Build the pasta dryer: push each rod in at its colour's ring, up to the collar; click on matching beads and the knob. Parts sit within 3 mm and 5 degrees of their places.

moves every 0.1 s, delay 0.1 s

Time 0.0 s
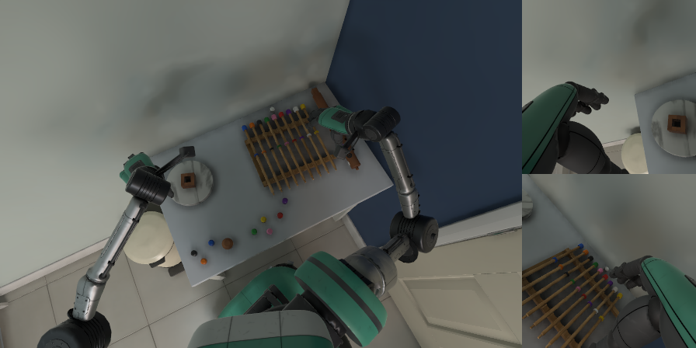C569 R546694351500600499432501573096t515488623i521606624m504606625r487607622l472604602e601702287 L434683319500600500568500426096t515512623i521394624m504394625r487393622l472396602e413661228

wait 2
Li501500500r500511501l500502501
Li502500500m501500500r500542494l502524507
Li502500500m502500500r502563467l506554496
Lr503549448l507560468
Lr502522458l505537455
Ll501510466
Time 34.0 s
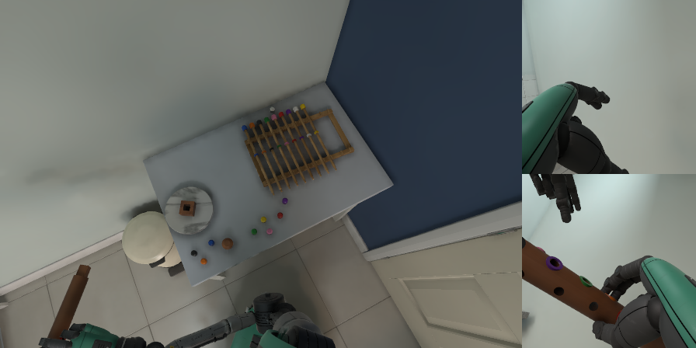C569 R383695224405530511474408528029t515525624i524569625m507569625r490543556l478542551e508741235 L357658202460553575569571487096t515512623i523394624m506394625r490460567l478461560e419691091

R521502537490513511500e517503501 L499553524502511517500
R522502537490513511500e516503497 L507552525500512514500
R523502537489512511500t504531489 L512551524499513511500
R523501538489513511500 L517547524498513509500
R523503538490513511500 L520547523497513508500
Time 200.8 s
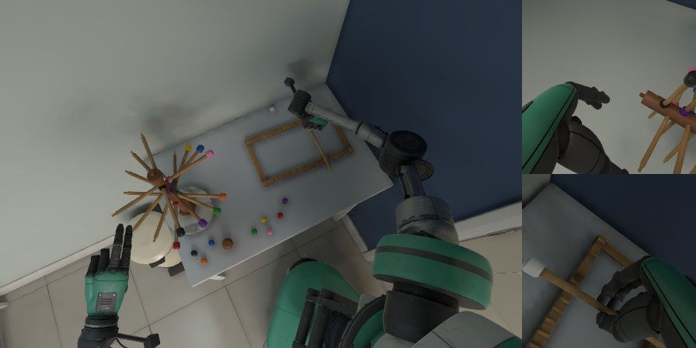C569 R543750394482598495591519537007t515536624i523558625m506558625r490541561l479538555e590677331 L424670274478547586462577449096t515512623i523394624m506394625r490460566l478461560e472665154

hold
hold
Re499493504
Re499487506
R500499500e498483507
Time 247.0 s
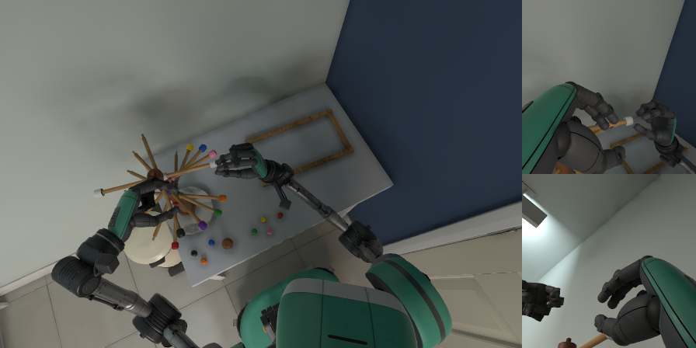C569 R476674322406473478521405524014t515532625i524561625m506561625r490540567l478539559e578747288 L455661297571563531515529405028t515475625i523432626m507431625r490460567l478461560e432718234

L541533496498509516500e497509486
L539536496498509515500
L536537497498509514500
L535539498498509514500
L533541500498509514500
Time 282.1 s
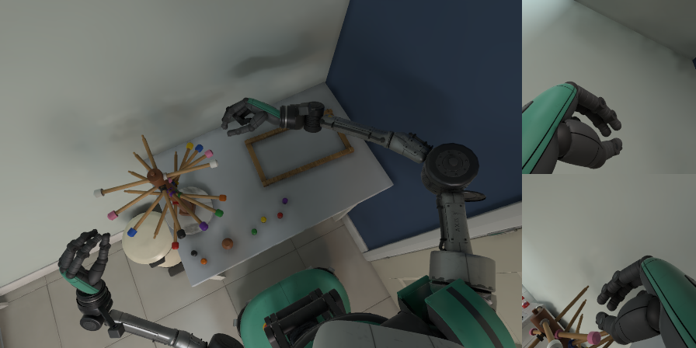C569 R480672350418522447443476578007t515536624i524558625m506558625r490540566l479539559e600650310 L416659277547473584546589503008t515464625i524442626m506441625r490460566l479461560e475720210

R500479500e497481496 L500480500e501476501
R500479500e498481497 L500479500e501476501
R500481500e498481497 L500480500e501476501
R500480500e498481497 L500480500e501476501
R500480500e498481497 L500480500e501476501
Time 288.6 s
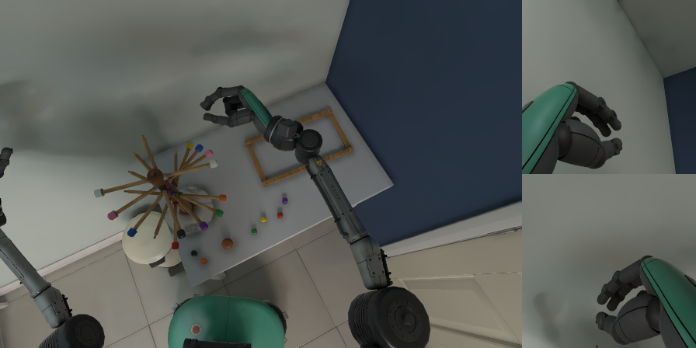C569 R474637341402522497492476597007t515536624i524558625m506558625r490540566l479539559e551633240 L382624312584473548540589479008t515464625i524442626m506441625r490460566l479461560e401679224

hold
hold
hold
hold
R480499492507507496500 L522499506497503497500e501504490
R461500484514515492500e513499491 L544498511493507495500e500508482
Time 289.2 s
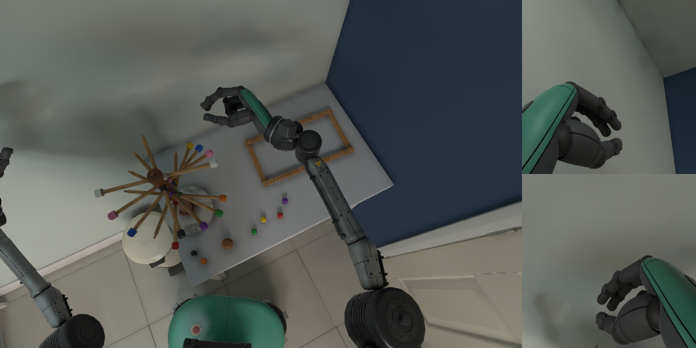C569 R474637341402521497492476597007t515536624i524558625m506558625r490540566l479539559e550636240 L382624312584473548540589479008t515464625i524442626m506441625r490460566l479461560e401679225

R453501475515519490500e513493492 L554497512491510495500e496508480
R457505472513520488500e508492497 L554497510491510496500e489507484
R461509469510520486500e502488503 L554498509490511498500e480505487
R465515467506520484500e495485509 L554500508488512501500e478502492
R470517465503518482500 L554500506487514503500e481499498
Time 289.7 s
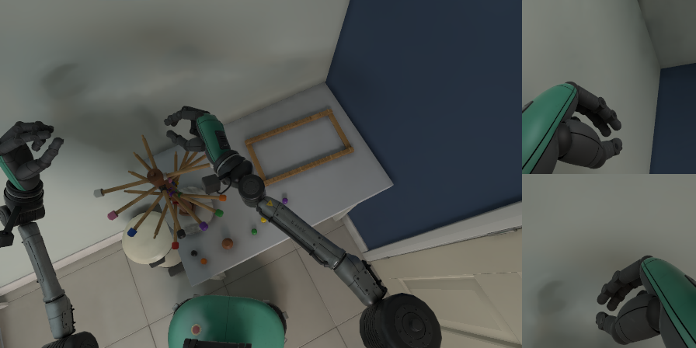C569 R454640330413537533514455588007t515536624i524558625m506558625r490540566l479539559e555633238 L408623317589474537541581459008t515464625i524442626m506441626r490460566l479461560e397682216

R474521463500517479500 L554500504486515505500e481496504
R480525461497515477500 L553501503484515508500e473492508
R484526460494512476500 L551503502482515510500
R487526461492510476500 L545505500481515512500
R490526461491508476500 L539508500481513514500
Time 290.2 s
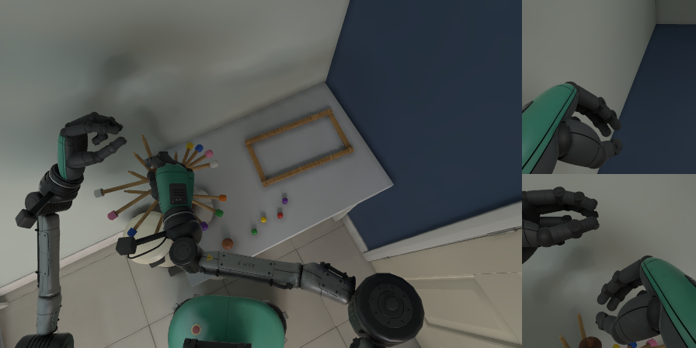C569 R443653311446565553520449584007t515536624i524558625m506558625r490540566l479539559e546626245 L437624319598491516518569430008t515464625i524442626m506441626r490460566l479461560e385679219

R493526462491505475500e471495513 L532509501481512515500
R496524464490503475500e470492512 L527510501480510515500
R499523467489502475500e470494510 L523512502480509517500
R500522470489501477500e472496508 L519513502480508518500
R500522479492500484500 L515513504481506518500
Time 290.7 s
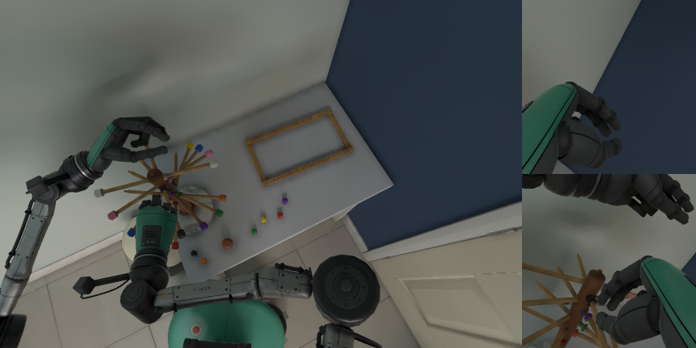C569 R442668291486589543507458590007t515536624i524558625m506558625r490540566l479539559e532623252 L455631318598519492485540410008t515464625i524442626m506441626r490460566l479461560e367664231

R500522489495500491500 L512515505481504519500
R501515496 L509516505481503520500
L505517506482502520500
R500500500500500500500 L502517507483501520500
L500517507483500521500
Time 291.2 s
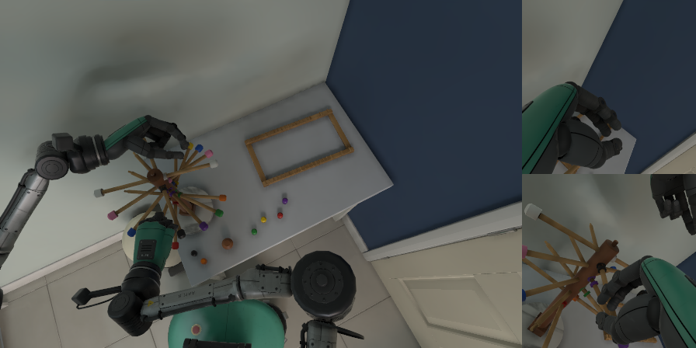C569 R443677284501594535501465594007t515536624i524558625m506558625r490540566l479539559e526625253 L461640319585544473470499405008t515464625i524442626m506441626r490460566l479461560e365649244

L497518508484498522500
L494519509485497523500
L491519510486496523500
L488520512488495523500
L485520513489494523500e520475515
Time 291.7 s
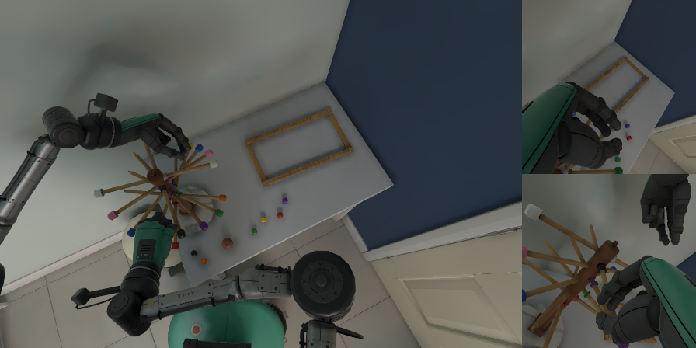C569 R442677284501594535501465594007t515536624i524558625m506558625r490540566l479539559e525625253 L458651323565565459481461410008t515464625i524442626m506441626r490460566l479461560e373636254

L482519513490493524500
L479519514492492525500
L477520515494492525500
L474519516496491525500
L473518516497490523500
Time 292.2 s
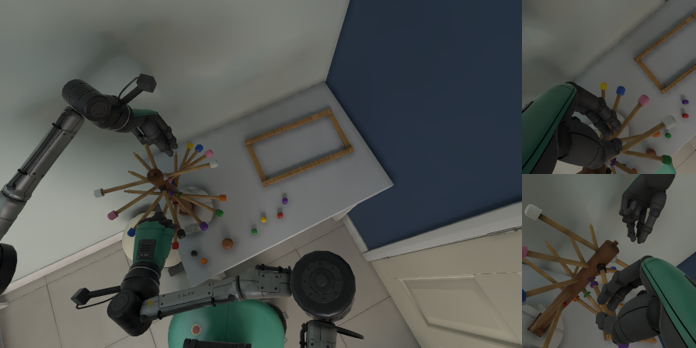C569 R442677284501594535501465594007t515536624i524558625m506558625r490540566l479539559e525625253 L447663330539580454514445417008t515464625i524442626m506441626r490460566l479461560e385625261

L480520511499493517500
L489522506500496510500
L496516502
L499506500500500501500
hold
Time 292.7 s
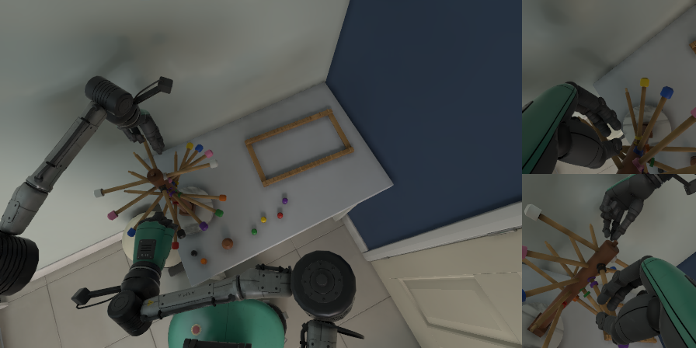C569 R442677284501594535501465594007t515536624i524558625m506558625r490540566l479539559e525625253 L437673336522586455537450422008t515464625i524442626m506441626r490460566l479461560e395623262

hold
R501511500 L501510500
R501521500 L500520501
R500521501 L500521501
R500514501e498503500 L500514500500499500500
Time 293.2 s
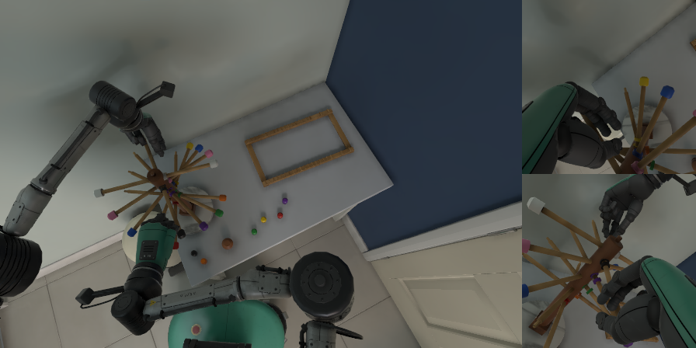C569 R443680284501594535501465594007t515536624i524558625m506558625r490540566l479539559e525627253 L437676335522586454537450422008t515464625i524442626m506441626r490460566l479461560e395625262

R504507501500497500500 L498507499501497500500
R507502501500495500500 L496502499501494500500
R508499501500493500500 L495499499500493500500
R509499501500493500500 L495499499500493500500
R510500502500492500500 L494500499500492500500
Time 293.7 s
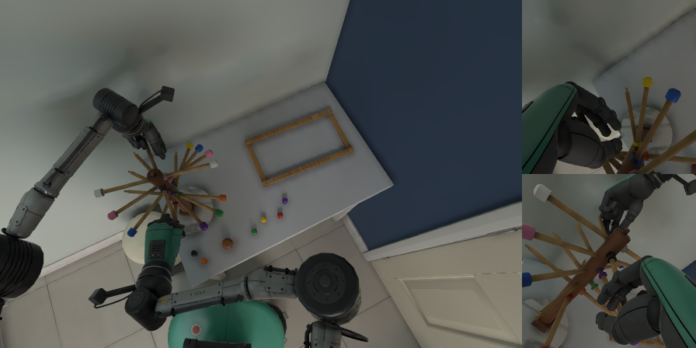C569 R445685285499594535495465594007t515536624i524558625m506558625r490540566l479539559e529626252 L436681336525587457542450424008t515464625i524442626m506441626r490460566l479461560e394627262

R511500503500491500500 L493500498500491500500
R512499505500489500500 L492499498500489500500
R514499506500487500500 L491499497500487500500e489499499
R517500508500486500500m500501501 L490500496500486500500
R520501511500485500500m500502501 L488500495499484500500
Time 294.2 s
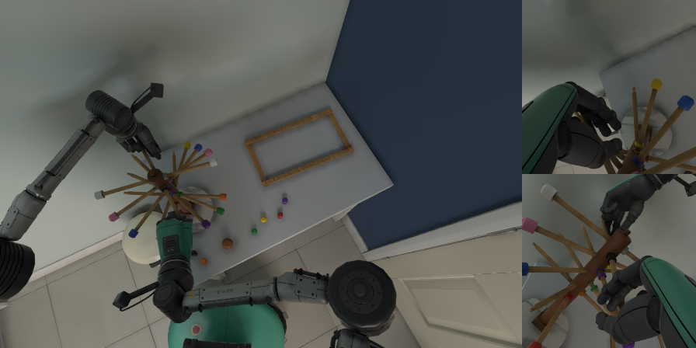C569 R450685287492594534477465591007t515536624i524558625m506557624r490540566l479539559e541623248 L433681335532587462555450433008t515464625i524442626m506441625r490460566l479461560e389627261

R521501513500484500500m500503502e530484484 L487501494499482500500
R520501514500484500500m499504502e527485484 L486501493499482500500
R519501516499484500500 L486501493499482500500
R518501517499484500500m499504501 L487502492499482500500m499500500
R518501519500484500500m499504501 L488502490499481500500
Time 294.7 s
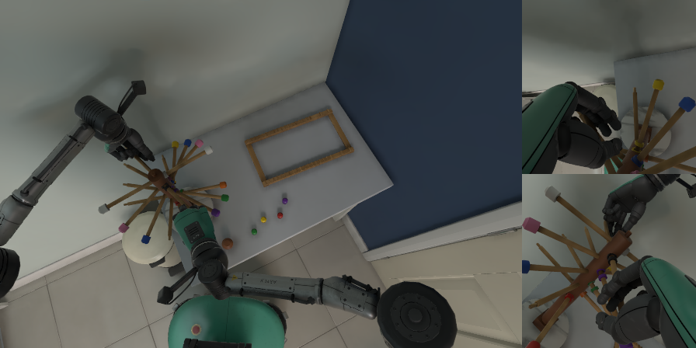C569 R457685291484594531453465581007t515536624i524558625m507557625r490540566l479539559e555616240 L428681333541587472570450449008t515464625i524442626m507442625r490460566l479461560e382629259

R517501520500484500500 L489502489499481500500
R515501521499484500500m499505502 L489502489499482500500
R514501522499484500500 L490502489499482500500e486501494
R513501523500485500500 L491502488499482500500
R512501523500485499500m500505502 L492502488499482500500
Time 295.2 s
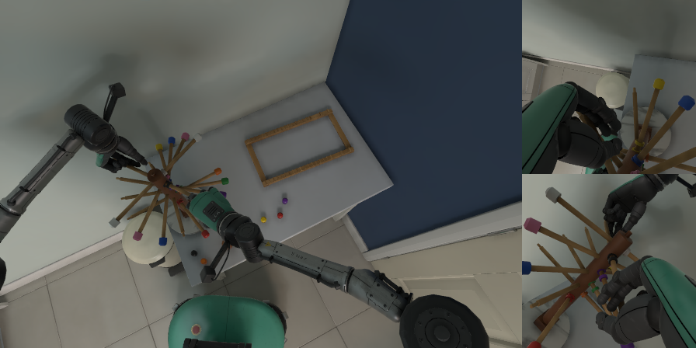C569 R464685299474594523428466561007t515536624i524558625m506557625r490540566l479539559e559608237 L423680329548587488583450476008t515464625i524442626m507442625r490460566l479461560e375631256

R510501523500484499500m500505502 L493502487499482500500
R508501524500484500500 L494502486498482500500
R507501524500484500500 L495502486499482499500
R505500524499484499500e477505515 L497502486499482499500m499500499
R504500525500484499500e477513515 L498502485499482499500
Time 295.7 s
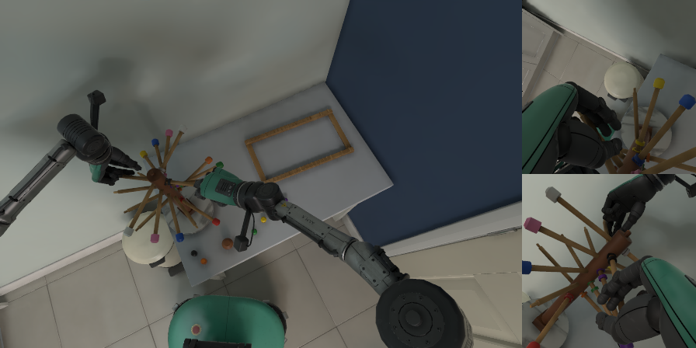C569 R468685309468594515413465536008t515536624i524558625m507558625r490540566l479539559e550603243 L419680324550587503587450503008t515464625i524442626m507442625r490460566l479461560e369633253

R502501524500485499500e476518515 L499502485499482500500
R501501521500486500500m499504501e477521513 L499502487499484500500
R500501519500488500500e477521512 L500502488499486499500
R499501516500491499500e478519509 L501502490499489499500m498500501
R498500513500494499500m499502501e482516507 L502502491499491499500
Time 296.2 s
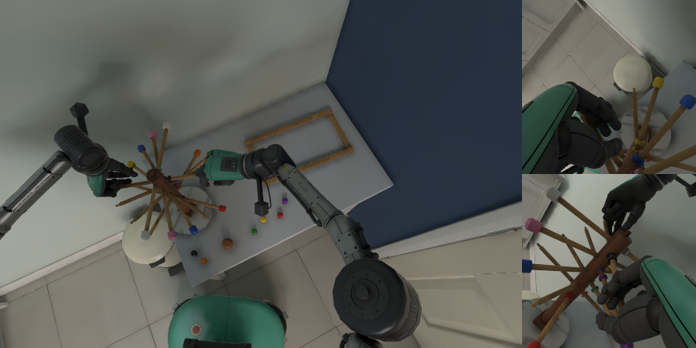C569 R470685318466594505407465510008t515536624i524558625m507560626r490540566l479539559e539611249 L418680319547587517582450527007t515464625i524442626m507442624r490460566l479461560e365635251

R498500509499496500500 L502501494499494499500
R498501506499498500500 L502502496499496499500m499500500
R498501504m499501500
L502501498
hold
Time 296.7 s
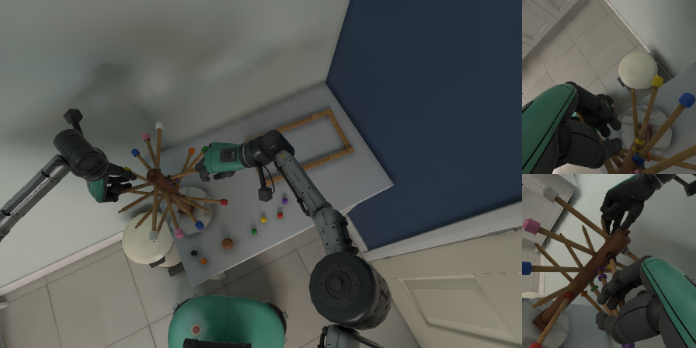C569 R469685322466594502406466503008t515536624i524558625m506560626r490540566l479539559e533616252 L418681317546586520579450535008t515464625i524442626m505442625r490460566l479461560e365636250

R499501502m499500501
hold
R499499502t500496500i500504500m500504500 L502500499500500500500
R499493500500503500500t500490501i500510500m500511500 L502496500500502500500m501500500
R502485497500505500500m500513499 L502490502500503500500
R516484490501510502500m500511500 L501483502500502500500
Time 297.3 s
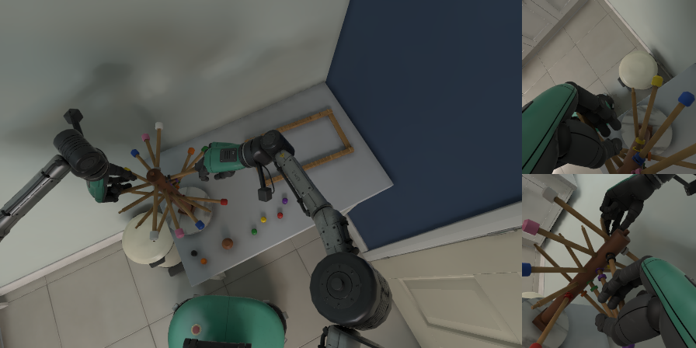C569 R469684322466594502406466504016t515532624i524562625m506563625r490540566l479539559e534615251 L418680317546586520579450534008t515464625i524442626m505441625r490460566l479461560e365636250

R532489483501514505500m500505500 L501482500
R542501477500519508500m500498500 L501488498
R544512476500522509500m500496500
R540524478498524510500
R532532481497524510500m501498500 L500500501
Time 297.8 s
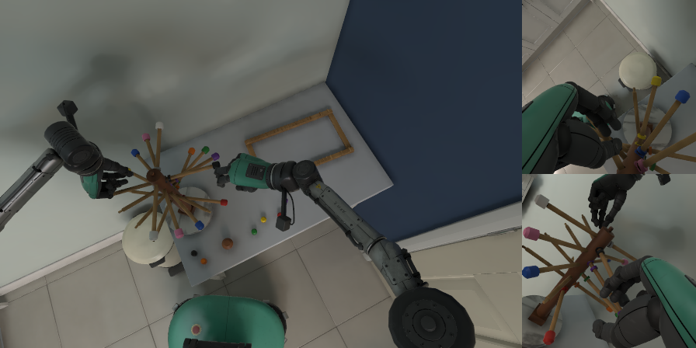C569 R485682313459590514415457529029t515526625i524568625m506571625r490540566l479539559e560611237 L418674317546587519580450533008t515464625i524442626m506442625r490460566l479461560e365634251

R524540484495524509500
R519545487493524508500m500499500
R514550491491524506500
R509552494490523504500
R505553497489522500500
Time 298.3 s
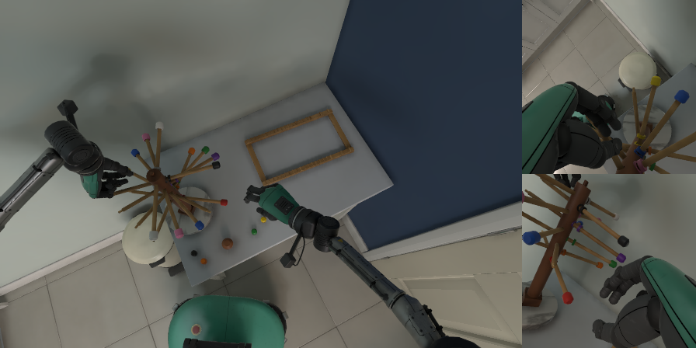C569 R498703306455586524443451566028t515526625i524568625m506568625r490540566l479539559e572630220 L418674317546586519580450533008t515464625i524442626m506442625r490460566l479461560e365634251

R502553500487522497500
R500550503486521494500
R499546504486520491500
R499540506487519487500
R500536508487518485500
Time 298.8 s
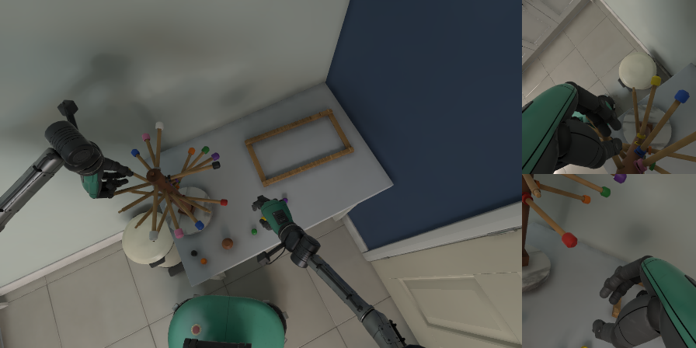C569 R500730305469594517472474592028t515526625i524568625m506568625r490540566l479539559e565652214 L418674317546587519580450533008t515464625i524442626m506442625r490460566l479461560e365634251

R501530509487516483500
R501526508489514482500
R500523507493510487500
R500522504496506492500
R500514502
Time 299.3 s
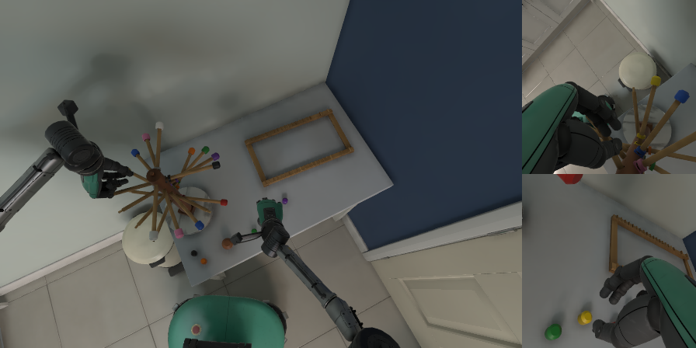C569 R503747307498600501495499600028t515526625i524568625m506568625r490540566l479539559e551663220 L418674317546587519580450533008t515464625i524442626m506442625r490460566l479461560e365634251

hold
hold
hold
hold
hold
R499499501
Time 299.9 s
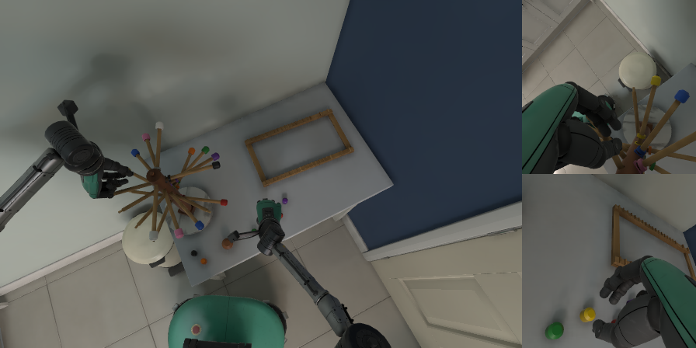C569 R503751308501600499497501600028t515526625i524568625m506568625r490540566l479539559e548664221 L418674317546587519580450533008t515464625i524442626m506442625r490460566l479461560e365634251

R498499501
R499499501
hold
hold
R500500500
R500507500
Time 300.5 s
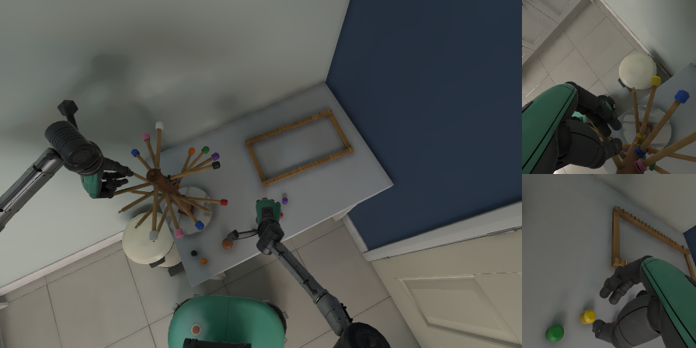C569 R502750308501600500497501600028t515526625i524568625m506568625r490540566l479539559e547664221 L418674317546587519580450533008t515464625i524442626m506442625r490460566l479461560e365634251

R501519499
R501527499
R500527500e484506504
R500519500
hold
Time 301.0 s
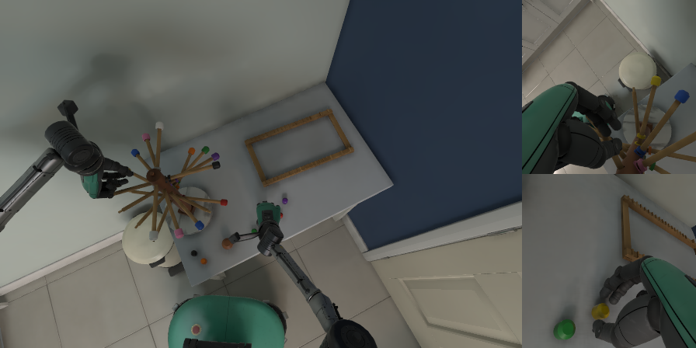C569 R503761308501600499497501600028t515526625i524568625m506568625r490540566l479539559e542667222 L418674317546587519580450533008t515464625i524442626m506442625r490460566l479461560e365634251

hold
hold
hold
R500500500
R501501500
hold
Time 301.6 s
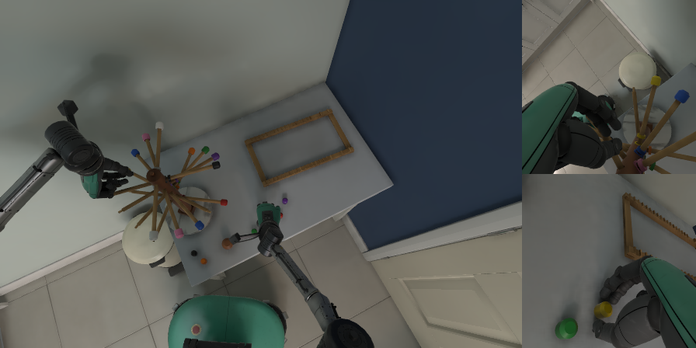C569 R503762308501600500497500600028t515526625i524568625m506568625r490540566l479539559e540668223 L418674317546587519580450533008t515464625i524442626m506442625r490460566l479461560e365634251

hold
hold
Rt500506499i500495500m500495500
hold
R500499500t500506500i500495500m500495500
Ri500496500m500496500
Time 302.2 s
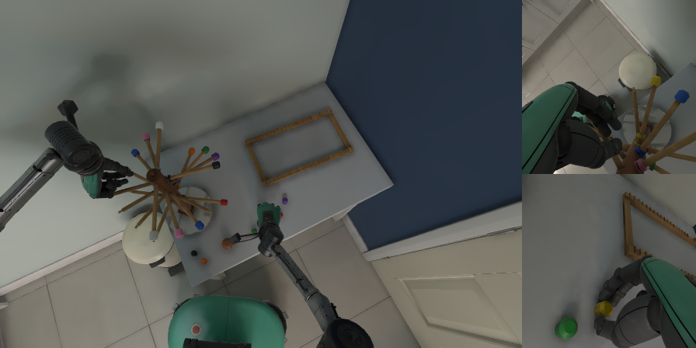C569 R503762308501600500497500600018t515531624i524564625m506564625r490540566l479539559e540668223 L418674317546587519580450533008t515464625i524442626m506442625r490460566l479461560e365634251

Rt501509497i499495498m500495498r500500499l500500499
Rt502522491i498489496m500489495r500500497l500500497
Rt503528488i498486495m499487494l501500497
Rt502525489r500500497
Ri498486495m499487494r500500497l501501498
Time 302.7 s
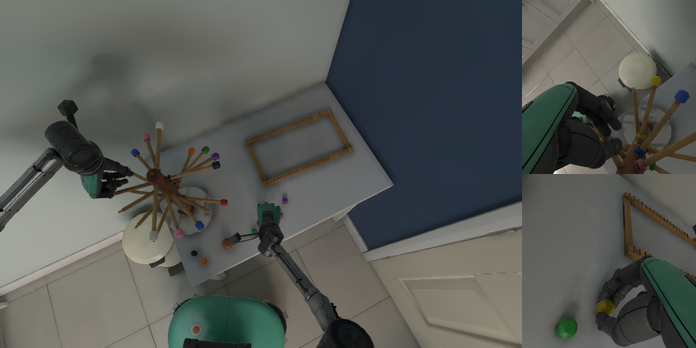C569 R503762308501600500497500600010t516536623i524561625m505560624r490540563l479539557e540668223 L418674317546587519580450533008t515464625i524442626m506442625r490460566l479461560e365634251

Rt502522491m500489495l501501498
Rt501519492i497487495r500500497l500500498
Rt501517494i498488496m501491496l500500498
Rt501514495i498490497m501492497r500501497l500500498
Rt501513496m501493497l500501498
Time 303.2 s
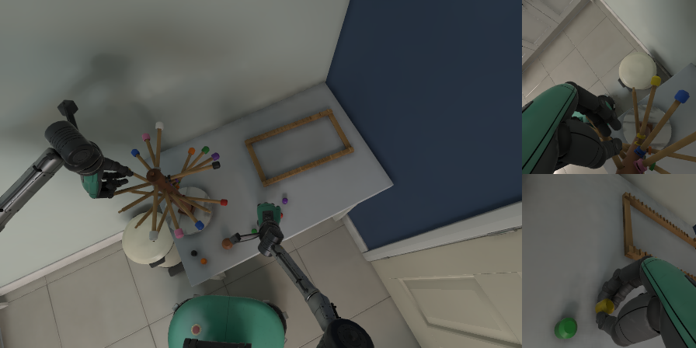C569 R503762308501600500497500600009t516536623i524561625m506560624r490540559l479540554e540668223 L418674317546587519580450533008t515464625i524442626m506442625r490460566l479461560e365634251

R500498500t500511496i498493497m500494497r500501498l500501498
R500495500t500510497i498493498m500495498r500501498
R500488500t500509497i499494498l500501499
R500479499t501511497i499493498m500494498r500501499
R500480499t501512496r499502499
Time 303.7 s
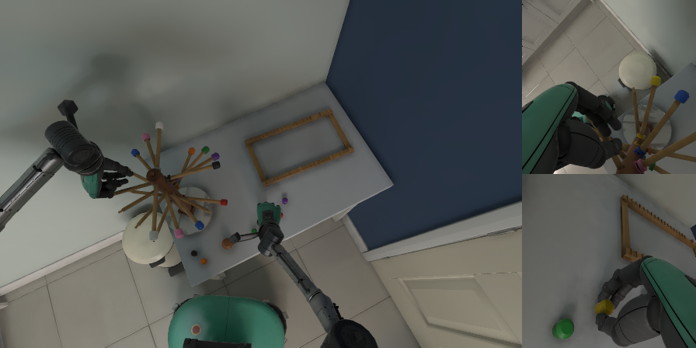C569 R503759308501600500497500600011t515535623i524561625m506560625r490541556l478542551e542667222 L418674317546587519580450533008t515464625i524442626m506442625r490460566l479461560e365634251

R500489500
Rt501511496
hold
hold
hold
R501481494501497502500t501512496i498492497m500494497 L503486493506509503500t500502500i500498500m500498500
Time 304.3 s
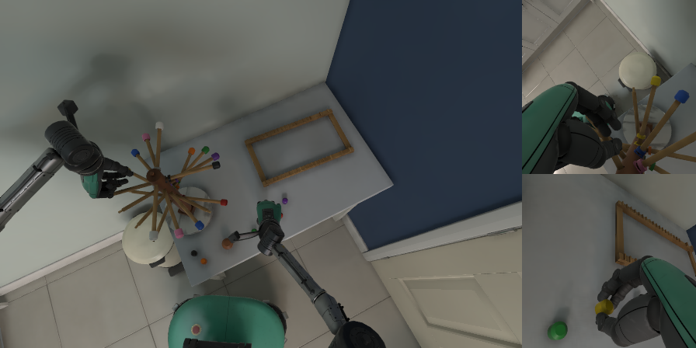C569 R503755308501600500497500600010t515535623i524561625m506560625r490543556l478542551e545665222 L418674317546587519580450533008t515464625i524442626m506442625r490460566l479461560e365634251

R501462489503494504500 L507472486512517506500t500503500i500497500m500497500e484488493
R503453487504492506500 L510463483515521507500t500503500
R502453487504492506500t501514496m500493497 L512462484515521507500
R502453490503492506500t501515495i498491497 L514461486515521507500
R500453493503491507500e528473492 L516460489515521507500
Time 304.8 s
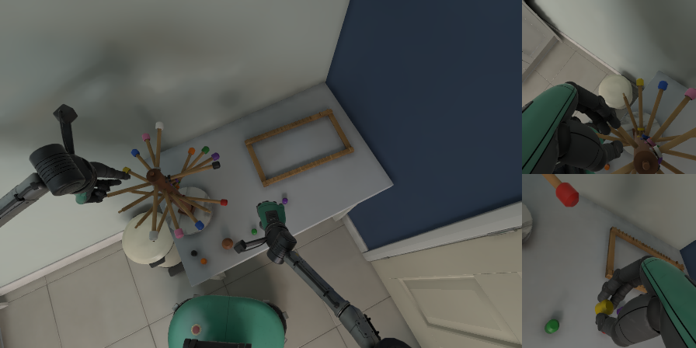C569 R503735303493600505485494599010t515535623i524560625m506560625r490543556l478542551e559658216 L422658311544586525590456495014t515467625i524439626m506439625r490460566l479461560e359628248

R500453497504491508500t501514495e525471493 L518458491515521507500
R500453499504490508500 L521455492515521507500
R500452502504489508500t501513496i498492498m500494497 L524452492515521507500e503478505
R499454505505489508500 L526452493514521506500e502470504
R498455511505488509500t501512496 L527451495514520506500e504471505
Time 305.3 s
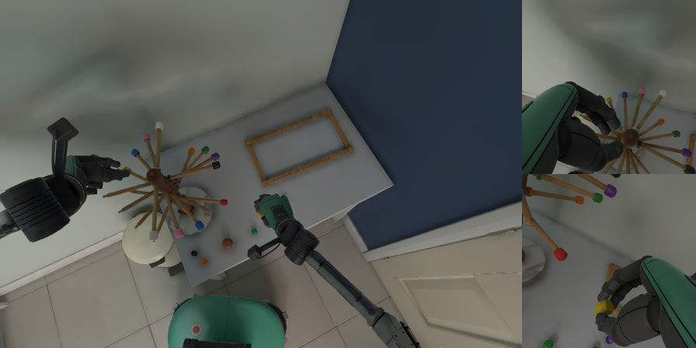C569 R502710302478597510469483594010t515535623i524561625m506560625r490543556l478542551e571644212 L433635306544584531583475451014t515468625i524439626m506439625r490460566l479461560e359620250

R498459515505488509500t501511496 L527451496513519506500e509476506
R499474513503493506500t501510497i499493498m500495498 L527452498513518506500e513479507
L528453500513518505500e513480506
Rt501510497 L529453500512517505500e514481506
Rt501509497 L530451500512516505500e517478506
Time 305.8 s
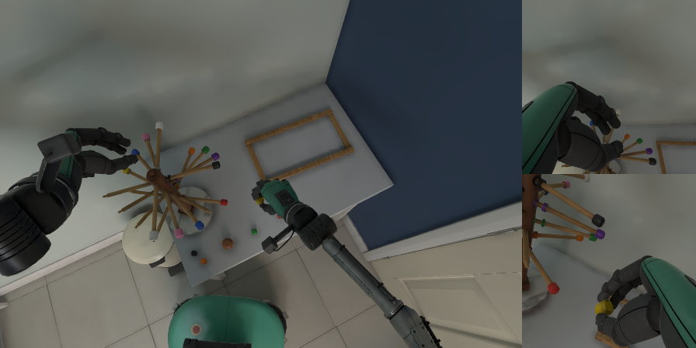C569 R501697307467594511459475588011t515534623i524560625m506560625r490543556l478542551e574635214 L448610305546581536562499422014t515468625i524439626m506439625r490460566l479461560e364606253

Rm500496498 L530452500511515505500
L530454501511515504500
R500500500 L530454503511515504500
L528457503510514504500
Rt501511497i498493497m500495498 L518473502507509502500
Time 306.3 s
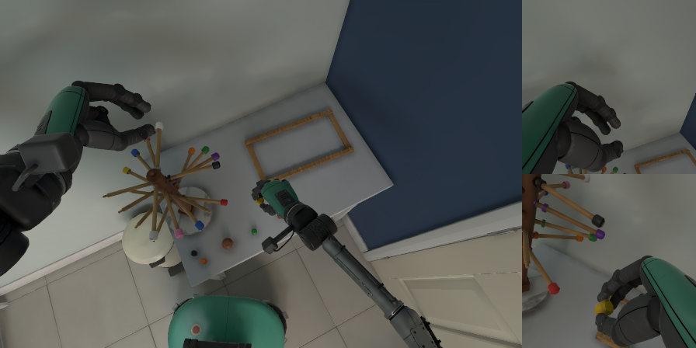C569 R501697307467594511459475588011t515534623i524560625m506560625r490543556l478542551e574635214 L464584305550578538538520410014t515468625i524439626m506439625r490460566l479461560e374596256

L506490500
hold
Rt501512496 L498500500
Rt501513496m500494498
Ri498492498
